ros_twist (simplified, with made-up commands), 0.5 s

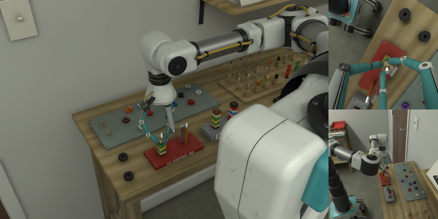R 455 -135 76, -6 0 -100, 99 -14 -6, 15, tips 0 -6 199, 17 8 200, -15 8 200. Camera -102 308 748, 61 -49 -62, -63 -78 -1

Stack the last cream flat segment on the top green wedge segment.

twist: {linear: {x: 0.001, y: 0.000, z: -0.005}, angular: {x: 0.00, y: 0.00, z: 0.00}}
gripper: {position: 0.000}
thumb: {thumb_x: 0.000, thumb_y: 0.000, thumb_z: 0.000}
index: {index_x: 0.000, index_y: 0.000, index_z: 0.000}
middle: {middle_x: 0.000, middle_y: 0.000, middle_z: 0.000}
